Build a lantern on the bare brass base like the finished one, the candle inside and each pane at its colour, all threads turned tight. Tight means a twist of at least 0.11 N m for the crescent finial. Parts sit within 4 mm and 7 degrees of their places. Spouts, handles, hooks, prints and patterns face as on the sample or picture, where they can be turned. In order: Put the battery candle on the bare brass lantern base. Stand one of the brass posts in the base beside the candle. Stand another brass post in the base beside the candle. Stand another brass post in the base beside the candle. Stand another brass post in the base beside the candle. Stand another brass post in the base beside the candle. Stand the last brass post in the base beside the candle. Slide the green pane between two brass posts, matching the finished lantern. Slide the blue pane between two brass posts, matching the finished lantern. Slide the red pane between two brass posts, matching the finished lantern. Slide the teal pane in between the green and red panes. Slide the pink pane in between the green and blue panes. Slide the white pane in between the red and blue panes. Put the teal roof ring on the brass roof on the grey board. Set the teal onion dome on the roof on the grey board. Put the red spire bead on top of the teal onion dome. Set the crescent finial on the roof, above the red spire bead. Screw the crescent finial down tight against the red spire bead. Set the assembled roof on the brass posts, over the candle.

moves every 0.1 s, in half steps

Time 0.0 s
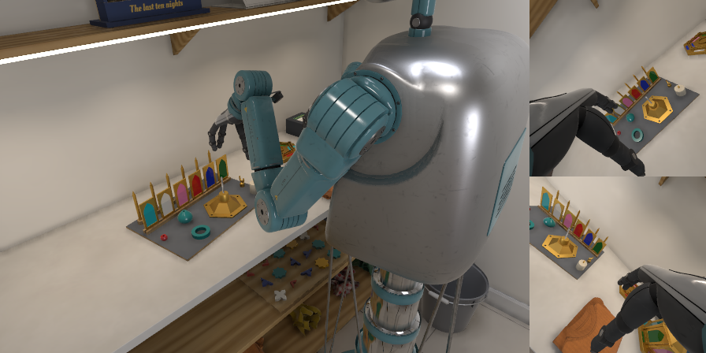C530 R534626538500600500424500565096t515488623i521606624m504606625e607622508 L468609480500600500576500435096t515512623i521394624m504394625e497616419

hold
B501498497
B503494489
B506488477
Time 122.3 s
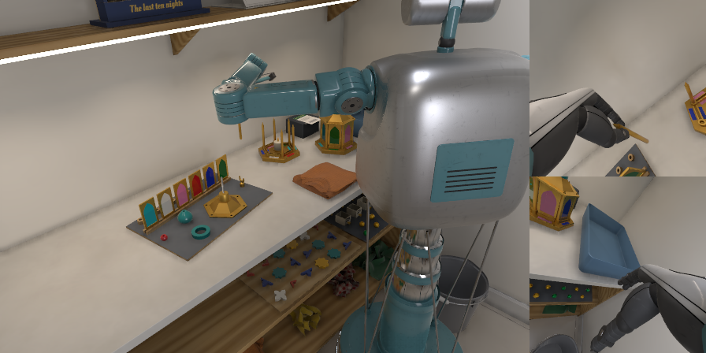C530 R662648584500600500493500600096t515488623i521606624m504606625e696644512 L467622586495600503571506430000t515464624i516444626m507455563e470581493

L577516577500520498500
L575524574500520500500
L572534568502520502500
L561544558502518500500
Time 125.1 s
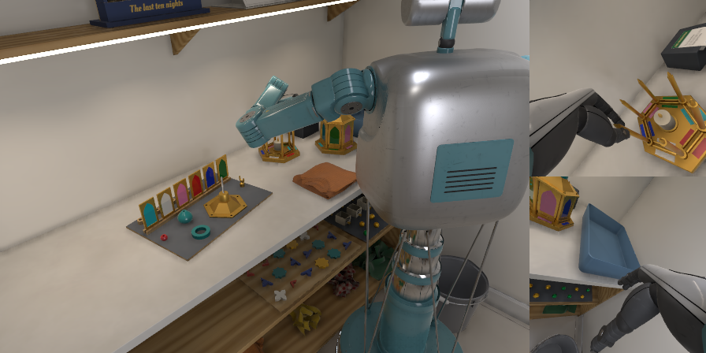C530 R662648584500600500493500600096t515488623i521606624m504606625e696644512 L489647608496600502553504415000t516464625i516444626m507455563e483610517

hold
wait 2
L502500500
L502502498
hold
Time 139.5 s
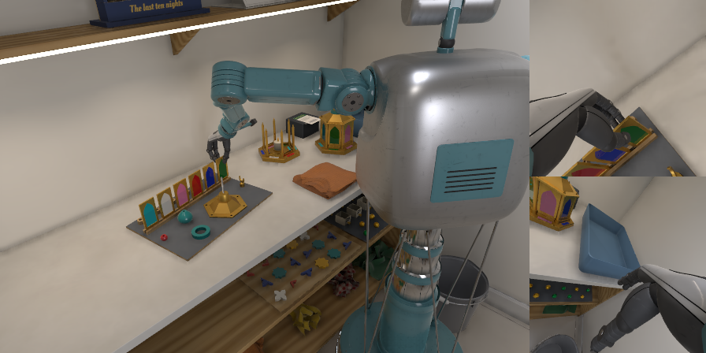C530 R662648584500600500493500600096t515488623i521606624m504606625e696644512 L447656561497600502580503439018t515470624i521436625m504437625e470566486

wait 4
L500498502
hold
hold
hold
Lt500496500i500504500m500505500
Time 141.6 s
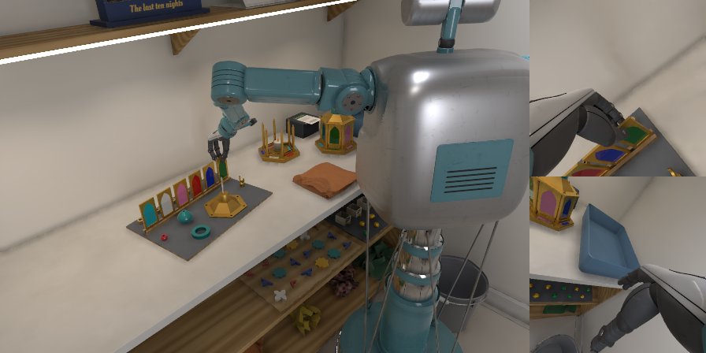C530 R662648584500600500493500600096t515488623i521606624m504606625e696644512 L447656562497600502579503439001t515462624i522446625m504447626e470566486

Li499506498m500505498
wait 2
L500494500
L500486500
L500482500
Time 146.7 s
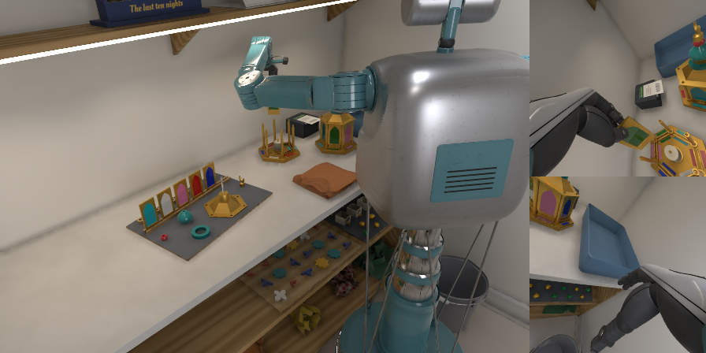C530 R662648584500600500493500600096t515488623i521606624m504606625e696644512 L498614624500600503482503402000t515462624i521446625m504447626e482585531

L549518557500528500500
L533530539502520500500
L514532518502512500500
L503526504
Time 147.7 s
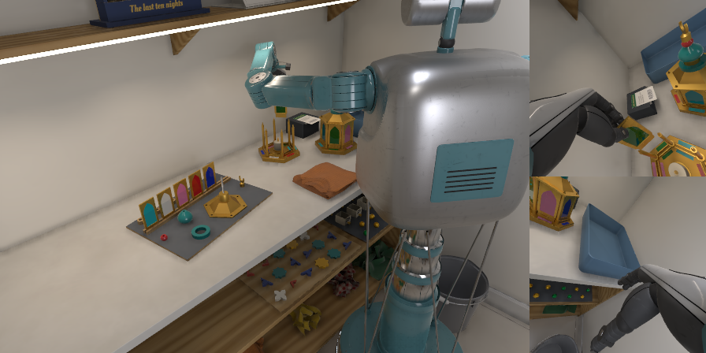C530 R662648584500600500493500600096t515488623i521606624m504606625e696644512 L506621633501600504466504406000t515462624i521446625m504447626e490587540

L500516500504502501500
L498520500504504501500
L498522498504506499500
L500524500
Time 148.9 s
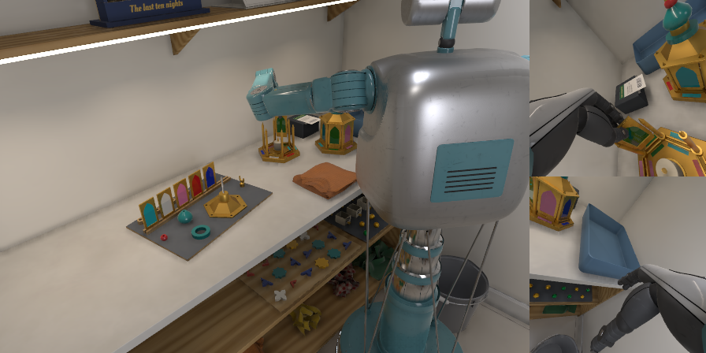C530 R662648584500600500493500600096t515488623i521606624m504606625e696644512 L506645633501600507463507407000t515462624i521446625m504447626e491598537

L500532500
L500514500
hold
hold
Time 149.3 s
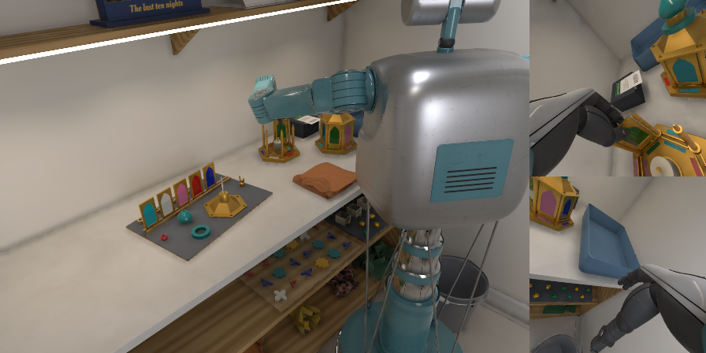C530 R662648584500600500493500600096t515488623i521606624m504606625e696644512 L506650633501600507463507407000t515462624i521446625m504447626e491600537

hold
hold
L500500500
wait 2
L502500498
L502502498
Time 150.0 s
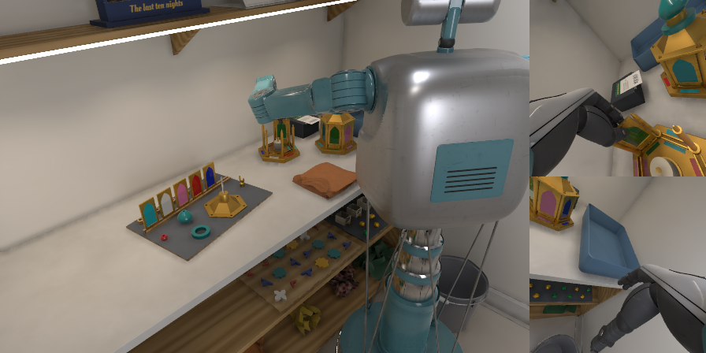C530 R662648584500600500493500600096t515488623i521606624m504606625e696644512 L506650633501600507463507407000t515462624i521446625m504447626e491600537

L500504498
L500504500
L500506500
L500506500
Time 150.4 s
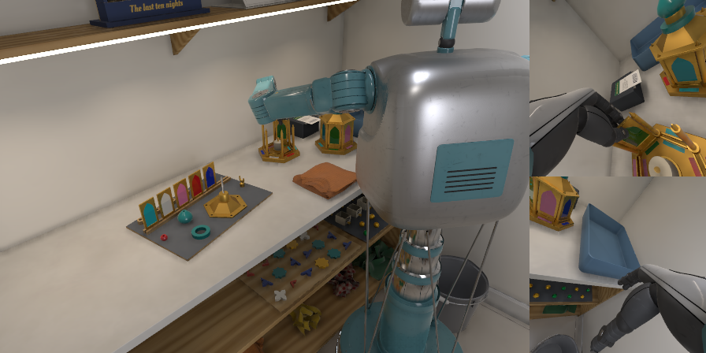C530 R662648584500600500493500600096t515488623i521606624m504606625e696644512 L506651633501600507463507407000t515462624i521446625m504447626e491600537

L500504500
hold
hold
L500504498
L500508498
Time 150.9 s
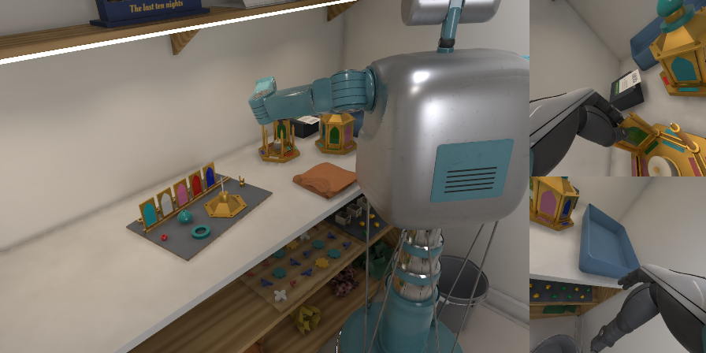C530 R662648584500600500493500600096t515488623i521606624m504606625e696644512 L506652633501600507463507407000t515462624i521446625m504447626e492600537

L500508500
L500508500
hold
hold
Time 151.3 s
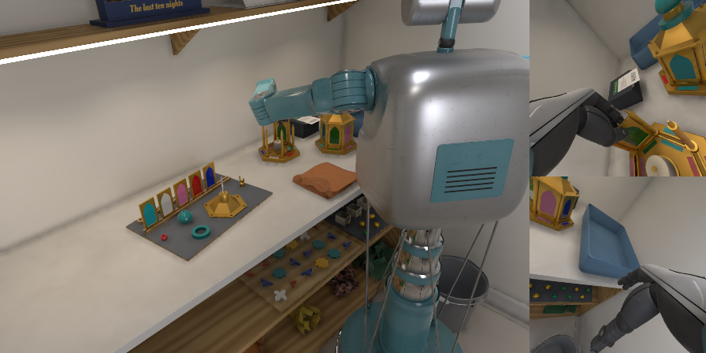C530 R662648584500600500493500600096t515488623i521606624m504606625e696644512 L506653633501600507463507407000t515462624i521446625m504447626e492601537

hold
hold
L498502500
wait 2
L500504500t499493497i500505498m501503498
Lt500498499i500502499m500501499
Lt500501500i500499500m500499500
Lt500501500i500498500m500498500
Lt500502500i500498500m500498500
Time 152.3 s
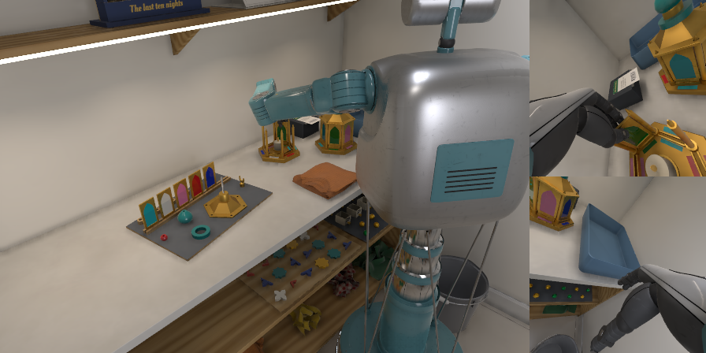C530 R662648584500600500493500600096t515488623i521606624m504606625e696644512 L506653633501600507463507407004t515464624i521445625m504446625e492601537

Lt500502500i500497500m500497500
Lt500504500i500496500m500496500
Lt500502500m500494500
Lm500496500
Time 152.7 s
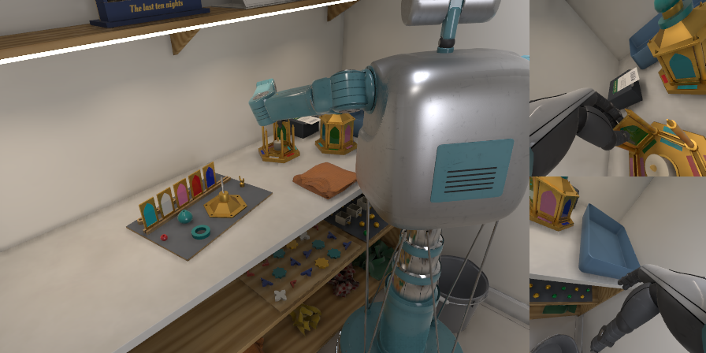C530 R662648584500600500493500600096t515488623i521606624m504606625e696644512 L506654633501600507463507407010t515467624i521441625m504442625e492601537

hold
Li500499500
hold
hold
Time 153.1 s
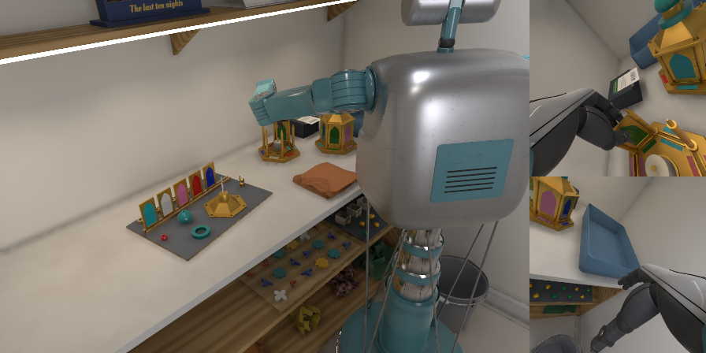C530 R662648584500600500493500600096t515488623i521606624m504606625e696644512 L506654633501600507463507407012t515467624i521440625m504440625e492601537

L500490500
L500482500
L498476500
L500474500
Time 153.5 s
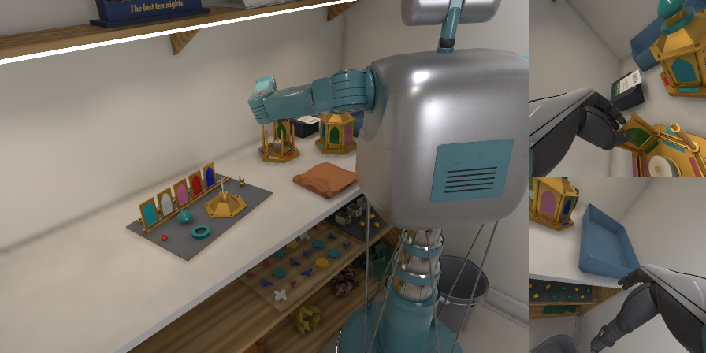C530 R662648584500600500493500600096t515488623i521606624m504606625e696644512 L506650633501600507463507407012t515467624i521440625m504440625e491600537

L500468500
L498462498
L493458491500494500500
L484458482498488500500
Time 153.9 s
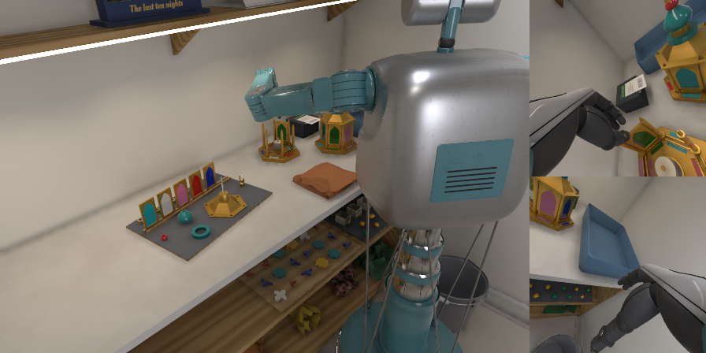C530 R662648584500600500493500600096t515488623i521606624m504606625e696644512 L505641632501600507466507406012t515467624i521440625m504440625e489597536

L465462459498480500500
L448470437500472500500
L437480423500466498500
L434488419498466498500
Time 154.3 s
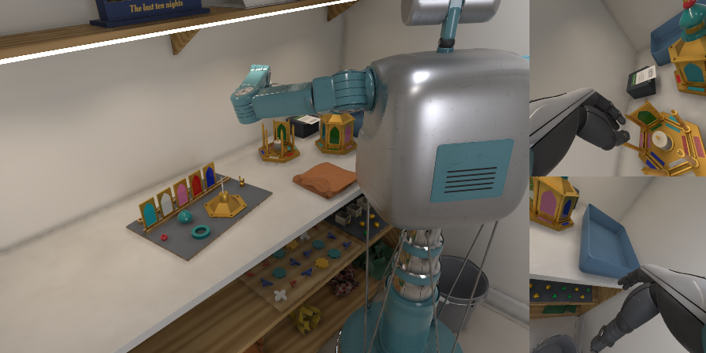C530 R662648584500600500493500600096t515488623i521606624m504606625e696644512 L494635618500600507487507401012t515467624i521440625m504440625e479593522

L434492419498466500500
L434494419498464500500
L434496419498464498500
L432498418498466498500
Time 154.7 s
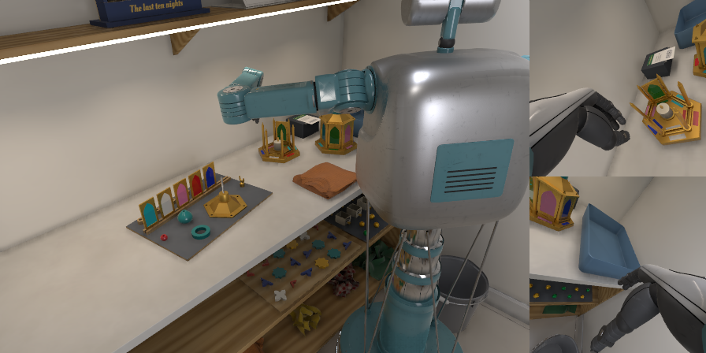C530 R662648584500600500493500600096t515488623i521606624m504606625e696644512 L479634600499600506514506401012t515467624i521440625m504440625e471586504

L432500418498466500500
L434502419498466500500
L434504421498464498500
L432504420498464498500
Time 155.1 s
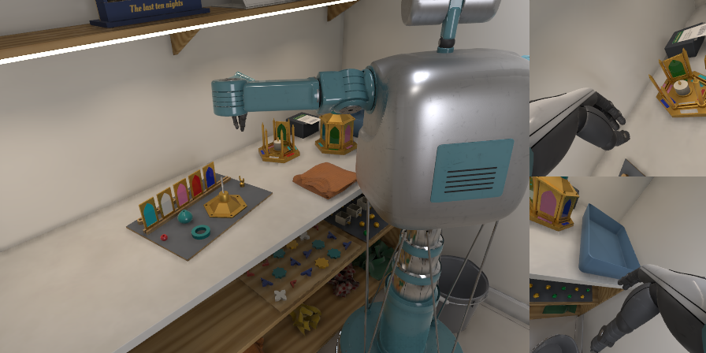C530 R662648584500600500493500600096t515488623i521606624m504606625e696644512 L465635582498600505539505408012t515467624i521440625m504440625e469575488

L432508418498466500500e506460440
L434510419498466500500
L434510419498464500500
L434514419498464500500
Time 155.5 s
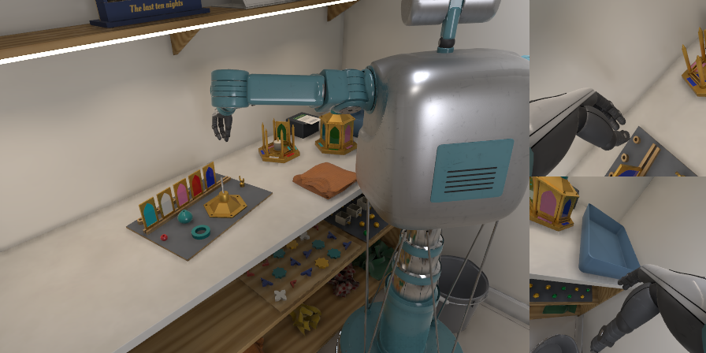C530 R662648584500600500493500600096t515488623i521606624m504606625e696644512 L450637564498600503562504422012t515467624i521440625m504440625e471567476

L436520421498466500500
L437526425498468500500
L449532441500472500500
L465538459500478500500
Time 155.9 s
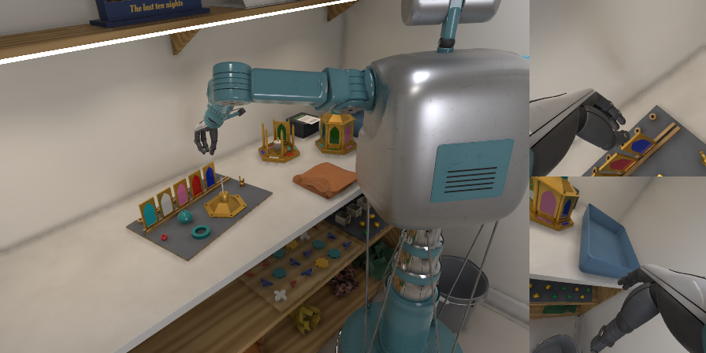C530 R662648584500600500493500600096t515488623i521606624m504606625e696644512 L439642551498600503577503436012t515467624i521440625m504440625e473562470

L483534480498488500500
L495526493
L500516500
hold
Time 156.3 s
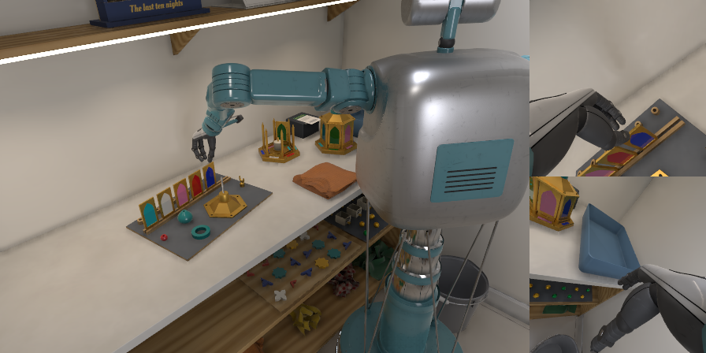C530 R662648584500600500493500600096t515488623i521606624m504606625e696644512 L437648548498600502580503440012t515467624i521440625m504440625e473564471

hold
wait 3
L500508498t500503500i500497500m500497500
L502518498
L502530498
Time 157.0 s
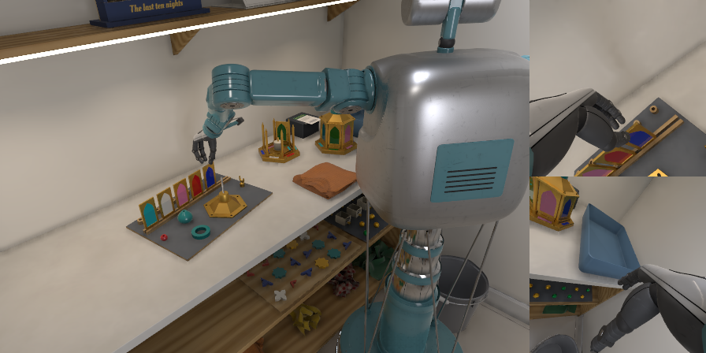C530 R662648584500600500493500600096t515488623i521606624m504606625e696644512 L437649548498600502580503440016t515469624i521438625m504438625e472564471

L500536498
L500530500502500502500
L500520500
L500510500500500500500
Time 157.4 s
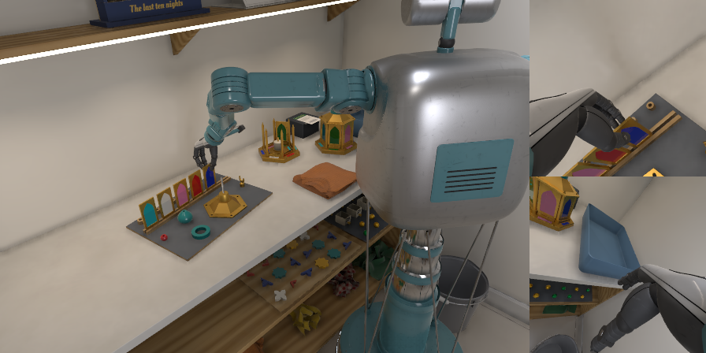C530 R662648584500600500493500600096t515488623i521606624m504606625e696644512 L437656548497600502580504440018t515470624i521437625m504437625e471567473

hold
L500500500
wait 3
Lt500496500i500504500m500505500
hold
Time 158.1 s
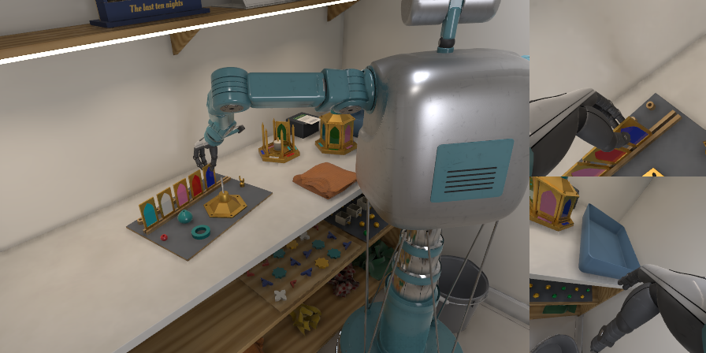C530 R662648584500600500493500600096t515488623i521606624m504606625e696644512 L437656548497600502580504440018t515470624i521437625m504437625e471567474

Lt500496500i500504500m500505500
Lt500496500i500505500m500505500
Lt500496500m500505500
Li500505500m500505500
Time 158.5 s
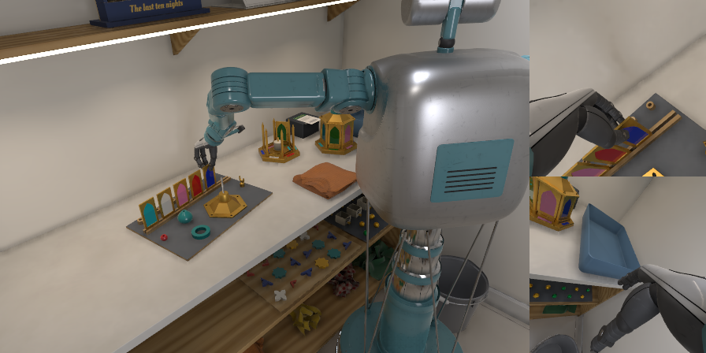C530 R662648584500600500493500600096t515488623i521606624m504606625e696644512 L437656548497600502580504440007t515465624i521442625m504443626e471567474

Lt500496500i500505500m500506500
Lt500501500i500505500m500501500
Lt500497499i500501499m500501499
Lt501493497i500502498m501502498
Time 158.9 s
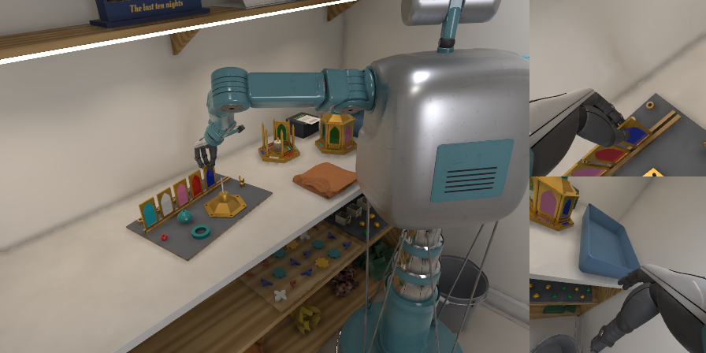C530 R662648584500600500493500600096t515488623i521606624m504606625e696644512 L437656548497600502580504440003t515465625i521447626m504447626e471567474

Lt501488496i499504497m501503498
hold
Lm500504498
Lt501491497
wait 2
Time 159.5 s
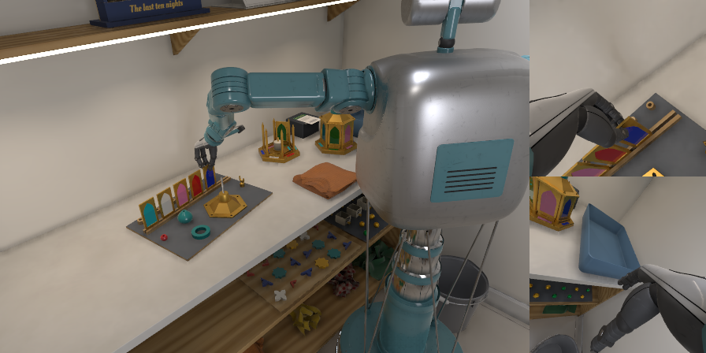C530 R662648584500600500493500600096t515488623i521606624m504606625e696644512 L437656548497600502580504440001t515462624i521446625m504446625e471567474

hold
hold
hold
L502498500
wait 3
L500494500
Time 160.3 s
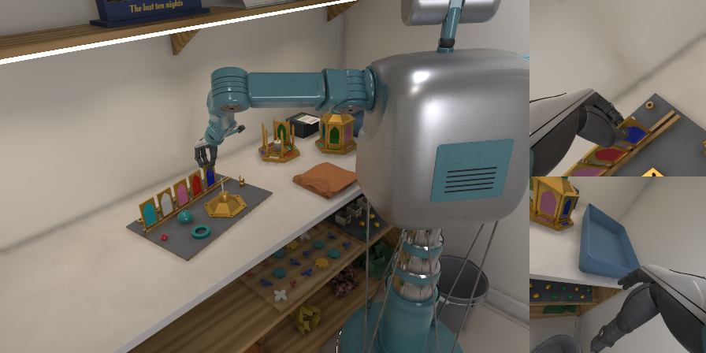C530 R662648584500600500493500600096t515488623i521606624m504606625e696644512 L437656548497600502580504440001t515462624i521446625m504446625e471567474

L500486500
L500482500
L500480498
L498480498
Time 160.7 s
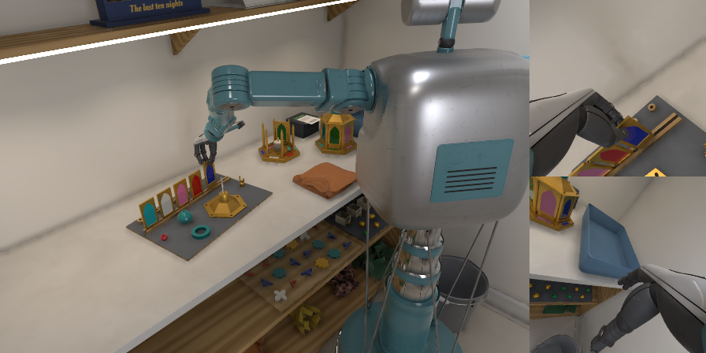C530 R662648584500600500493500600096t515488623i521606624m504606625e696644512 L437652548497600502580504440001t515462624i521446625m504447625e472565472

L500480500
L502480500
L500480500
L498486500
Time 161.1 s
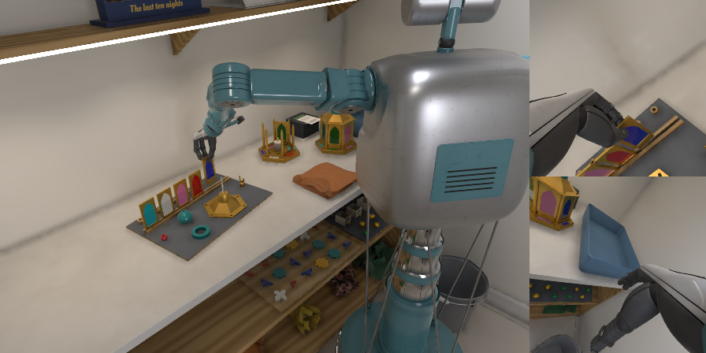C530 R662648584500600500493500600096t515488623i521606624m504606625e696644512 L437648548497600502580504440001t515462624i521446625m504447625e473563471

hold
hold
hold
Le499512496
Le500522488
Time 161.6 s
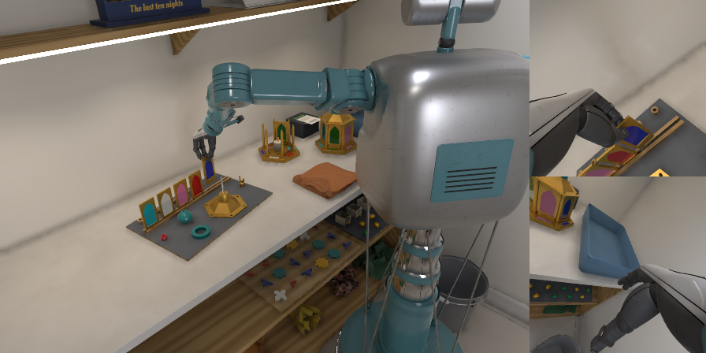C530 R662648584500600500493500600096t515488623i521606624m504606625e696644512 L437647548497600502580504440001t515462624i521446625m504447625e473564470

Le500528488
Le502526484
Le502524484
Le502526484
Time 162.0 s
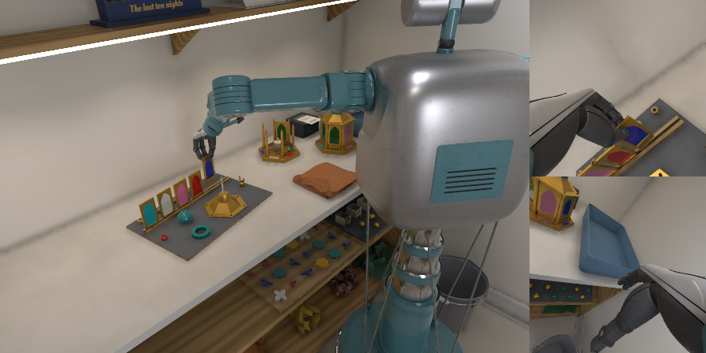C530 R662648584500600500493500600096t515488623i521606624m504606625e696645512 L437648548497600502580504440001t515462624i521446625m504447625e473570467

Le502526486
Le501530490
Le504532486
Le504532488
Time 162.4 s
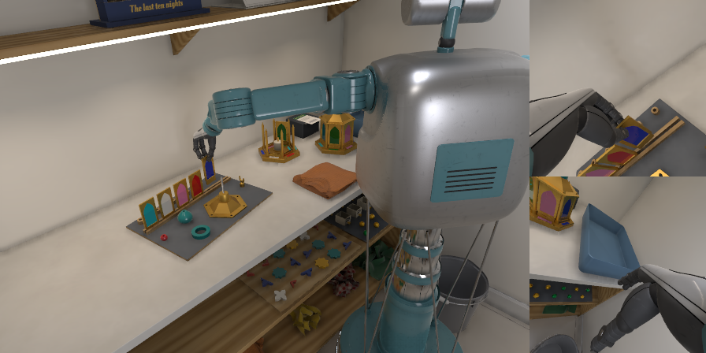C530 R662648584500600500493500600096t515488623i521606624m504606625e696644512 L437647548497600502580504440001t515462624i521446625m504447625e473576464

Le504532488
Le503532490
Re500502502 Le505536493
Le507536493
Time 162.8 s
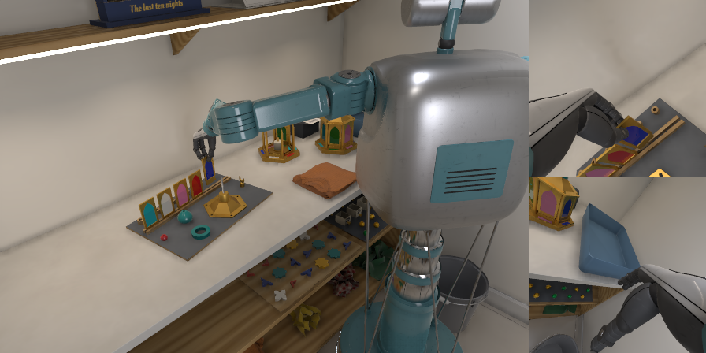C530 R662648584500600500493500600096t515488623i521606624m504606625e696645513 L437648548497600502580504440001t515462624i521446625m504447625e474583462

Le506538497
Lt500491497
hold
hold
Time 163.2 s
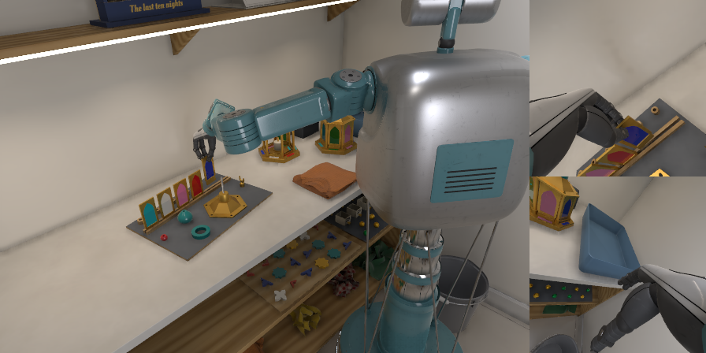C530 R662648584500600500493500600096t515488623i521606624m504606625e696644512 L437648548497600502580503440001t515462624i521446625m504447625e475588462

hold
L502486502500496500500
L505472507500492500500
L515452520500488500500
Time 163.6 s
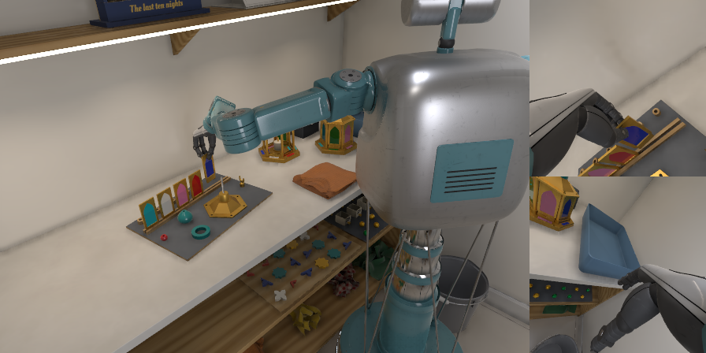C530 R662648584500600500493500600096t515488623i521606624m504606625e696644512 L437645548497600502582503442001t515462624i521446625m504447625e475588462

L527438538500482500500e487496535
L539434556500478500500
L548438567500476500500
L553448574498474500500
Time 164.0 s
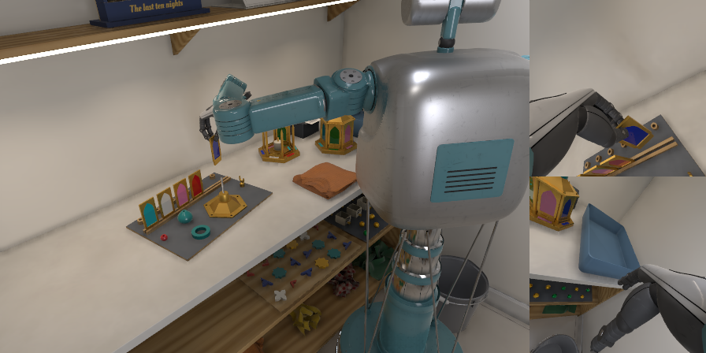C530 R662648584500600500493500600096t515488623i521606624m504606625e696644512 L445631559497600502589504455001t515462624i521446625m504447625e471584473

L555452576498474500500
L556458578500474500500
L558464580500474500500
L560468583500474500500
